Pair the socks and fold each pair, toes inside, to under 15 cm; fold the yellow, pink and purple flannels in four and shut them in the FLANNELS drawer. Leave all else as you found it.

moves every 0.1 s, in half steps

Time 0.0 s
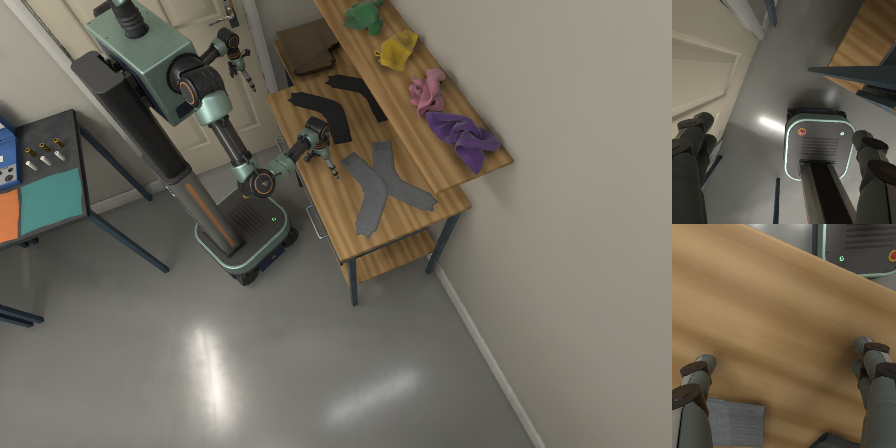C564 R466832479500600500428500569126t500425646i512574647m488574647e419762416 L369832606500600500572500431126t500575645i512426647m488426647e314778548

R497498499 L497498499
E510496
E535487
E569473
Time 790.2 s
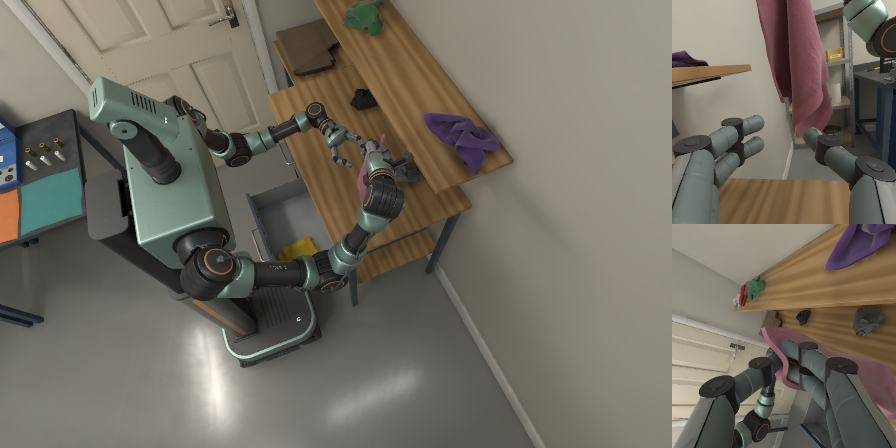C564 R515704402501544590557574463000t500492646i512505648m488504647e478748335 L501767441556500417420524445037t500528646i512473646m488473646e395771458

R491498497500490487500 L519496501489510507500
R491498497500492489500 L517494500492510505500
R494498498500494494500 L509496499
hold
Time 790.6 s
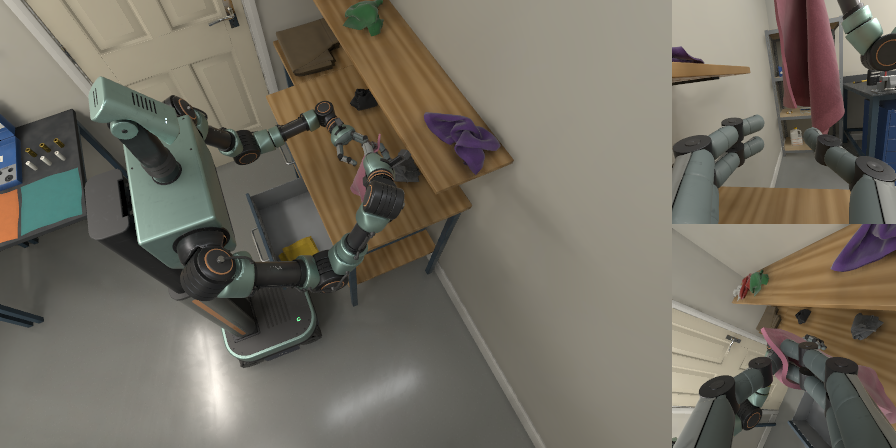C564 R514704402499544590564569467000t500492646i512505648m488504647e478748335 L504766441551496414416518449037t500528646i512473646m488473646e402769458

L498498499500500500500
hold
hold
hold
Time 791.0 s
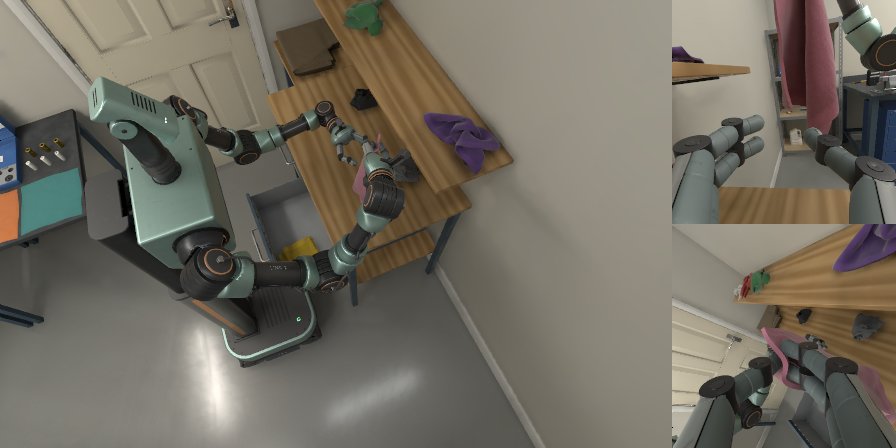C564 R513704402499544590564569467000t500492646i512505648m488504647e478747334 L504766441551496414415517450037t500528646i512473646m488473646e402769458

hold
hold
hold
hold
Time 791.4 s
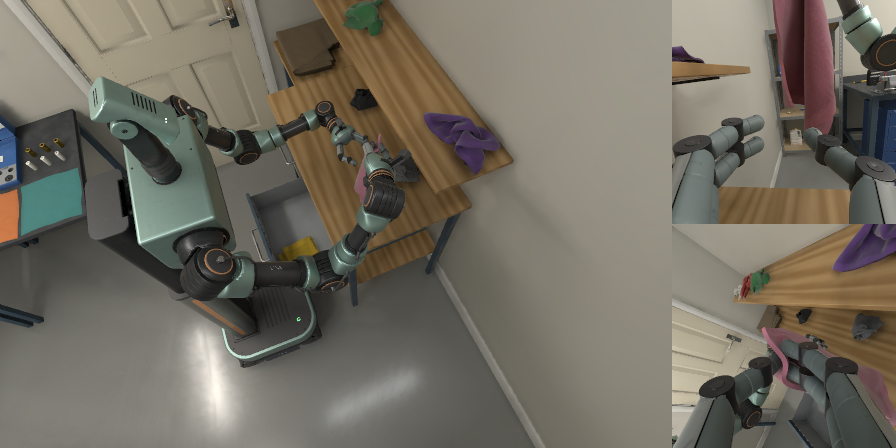C564 R514704402499544590564569467000t500492646i512505648m488504647e478747334 L504766441551496414415518449037t500528646i512473646m488473646e402769458

hold
hold
hold
hold
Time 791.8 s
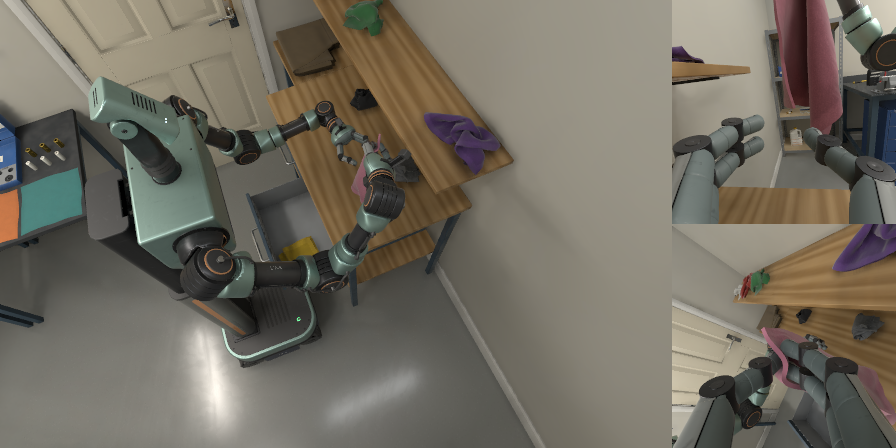C564 R514704402499544590564569467000t500492646i512505648m488504647e478747334 L504766441551496414416518449037t500528646i512473646m488473646e402769458

hold
hold
hold
hold
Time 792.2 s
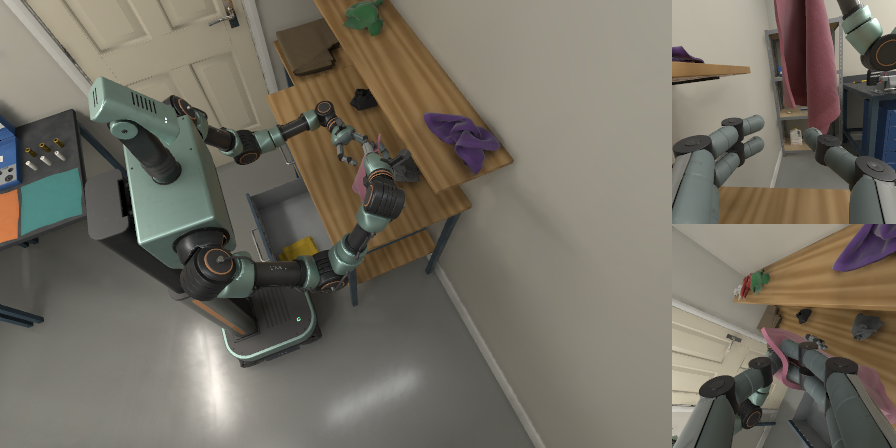C564 R514704402499544590564569467000t500492646i512505648m488504647e478747334 L504766441551496414416517449037t500528646i512473646m488473646e402769458

hold
hold
hold
hold
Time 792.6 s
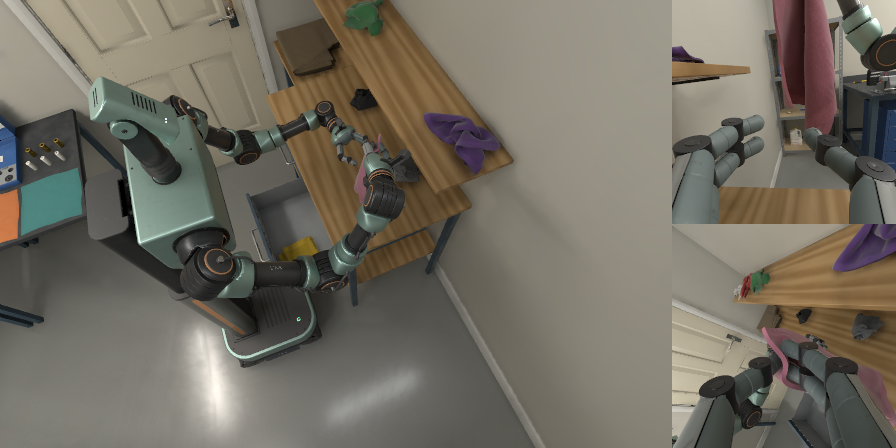C564 R514704402499544590564569467000t500492646i512505648m488504647e478747334 L504766441551496414416517449037t500528646i512473646m488473646e402769458

hold
hold
hold
hold
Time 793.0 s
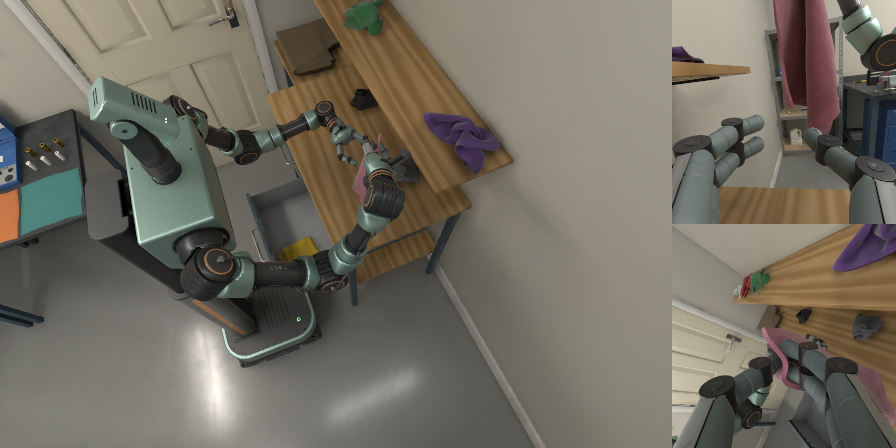C564 R514704402499544590564569467000t500492646i512505648m488504647e478747334 L504766441551496414416518449037t500528646i512473646m488473646e402769458

hold
hold
hold
hold
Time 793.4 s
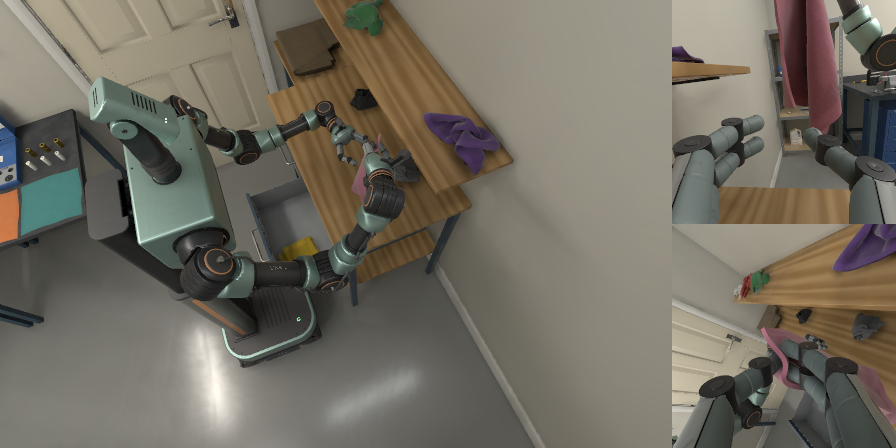C564 R514704402499544590564569467000t500492646i512505648m488504647e478747334 L504766441551496414416518449037t500528646i512473646m488473646e402769458

hold
hold
hold
hold
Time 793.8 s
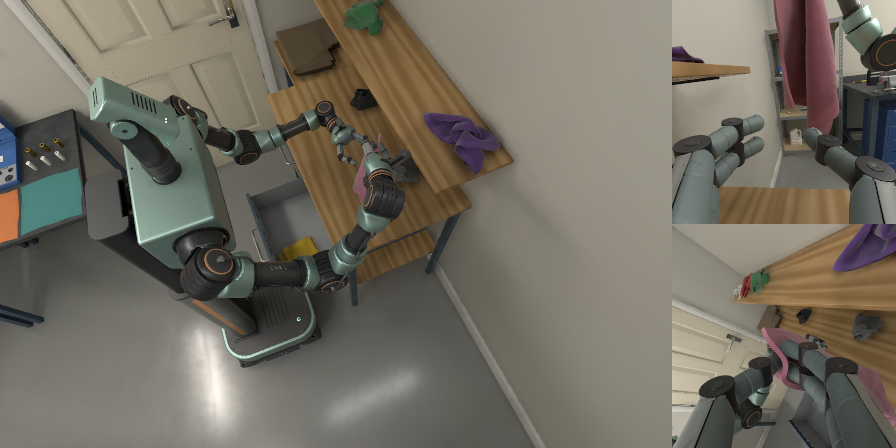C564 R514704402499544590564569467000t500492646i512505648m488504647e478747334 L504766441551496414416518449037t500528646i512473646m488473646e402769458

hold
hold
hold
L504498482489500500500t500497499i500503500m500503500
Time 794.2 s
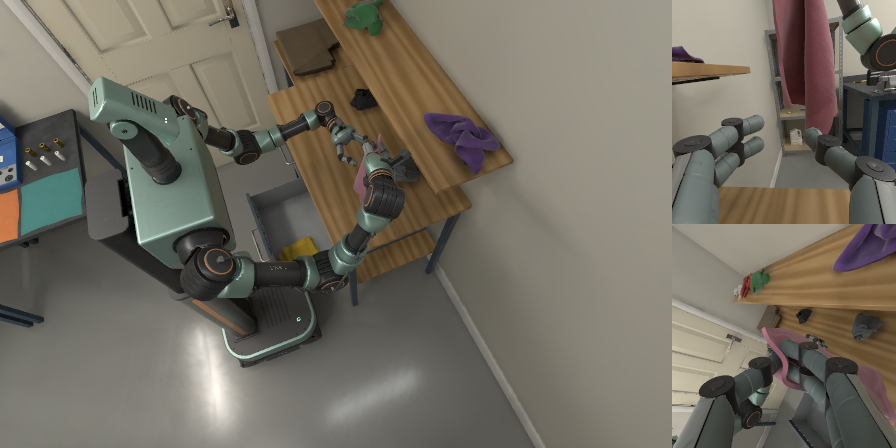C564 R514704402499544590564569467000t500492646i512505648m488504647e478747334 L504766441551496414416518449037t500528646i512473646m488473646e402769458

L512498468478502501500t500496499i500502500m500501500
L516498461474502501500t500490498i500506499m500506499
L519498460474502501500t500498500i500501500m500501500
L518498462476502502500t500494499i500506499m500506499
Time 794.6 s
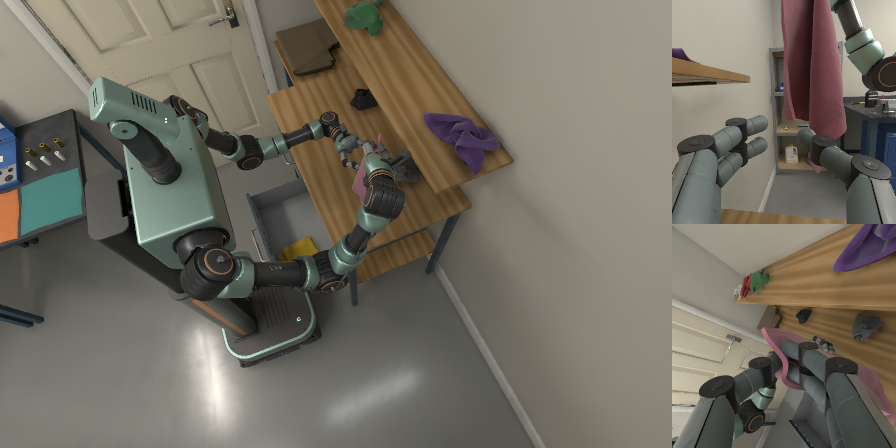C564 R514704402499544590564569467000t500492646i512505648m488504647e478747334 L508766434550482415415508448026t500521644i512477646m488477646e406770452

L516498461476502502500t500504501i500499501m500499501
L516498461474500501500
L513498464477500500500
L508496477485500499500
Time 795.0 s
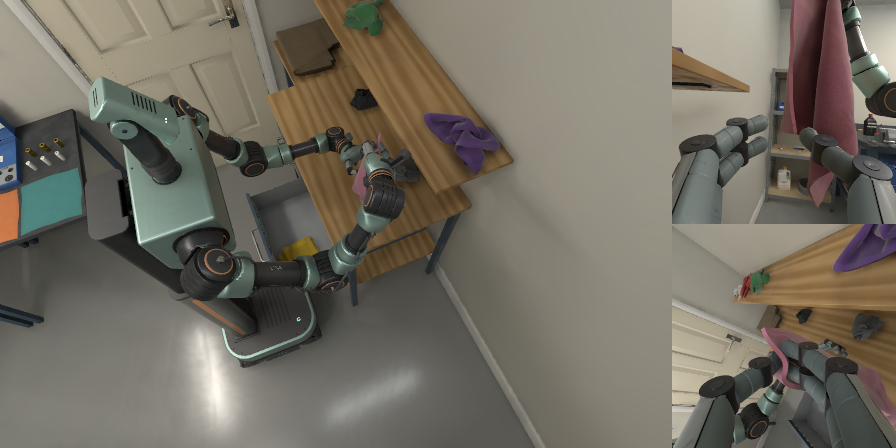C564 R514704402499544590564569467000t500492646i512505648m488504647e478747335 L512766427549468419414498448030t500524645i512477647m488477647e410769445

hold
L498498499
hold
hold
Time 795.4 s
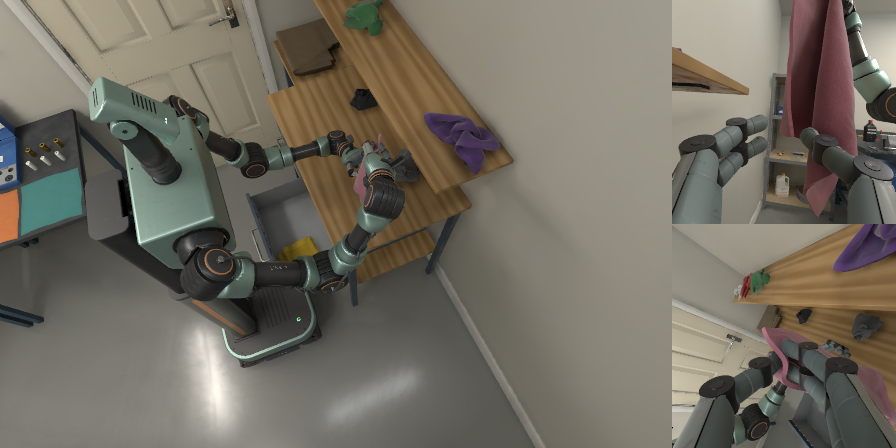C564 R514704402499544590564569467000t500492646i512505648m488504647e478747334 L512766426549465420414497448031t500524645i512477647m488476647e410769444

hold
L501494492
L507492486
L509490482
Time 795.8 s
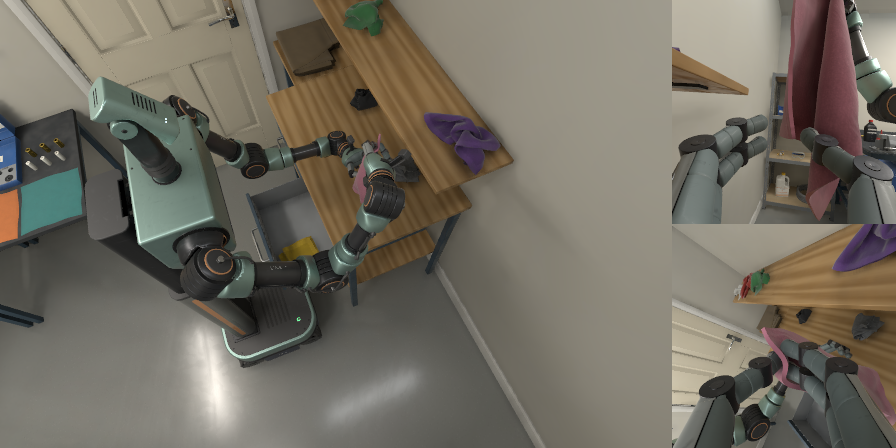C564 R514704402499544590564569467000t500492646i512505648m488504647e478747334 L513765424549466420414497448031t500524645i512477647m488476647e411769443

L509490482
L508490484
L510490485
L508490484
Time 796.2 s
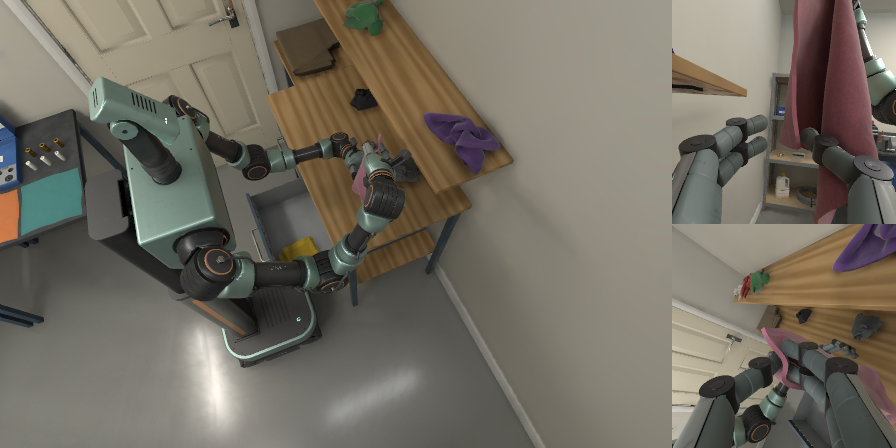C564 R514704402499544590564569467000t500492646i512505648m488504647e478747334 L516764421549466420414497448031t500524645i512477647m488476647e413769441

L509490482
L509490482
L508490484
hold
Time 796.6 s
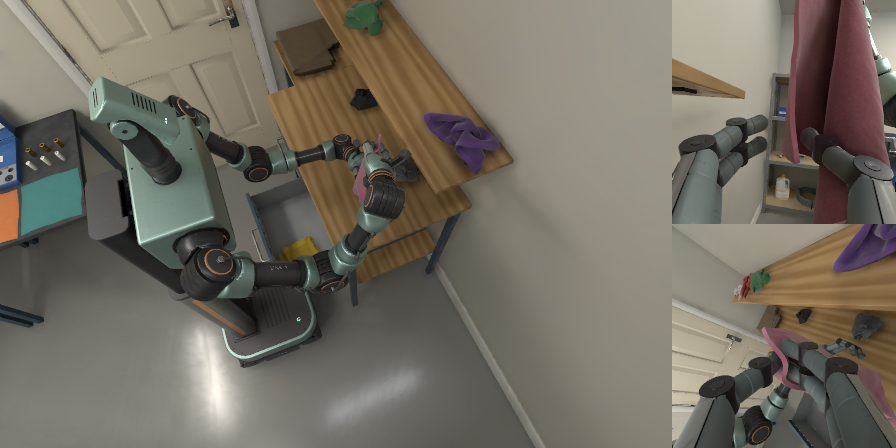C564 R514704402499544590564569467000t500492646i512505648m488504647e478747334 L518762417549466420414497449031t500524645i512477647m488476647e414768439

hold
hold
hold
L498498499t500499500i500502500m500501500
